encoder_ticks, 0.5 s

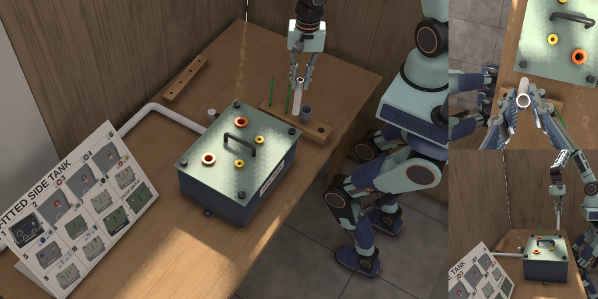R joints 29 26 78 123 -26 53 -55, 314 246 322, -5 8 -100, 88 47 0, 20. Torso joints 339. Base. Camera -113 1239 1324, 36 -52 -78, -82 -57 -1
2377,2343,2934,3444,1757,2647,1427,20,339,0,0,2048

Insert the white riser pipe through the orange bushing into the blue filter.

2072,2407,2746,3190,1744,2746,1690,0,339,0,0,2048
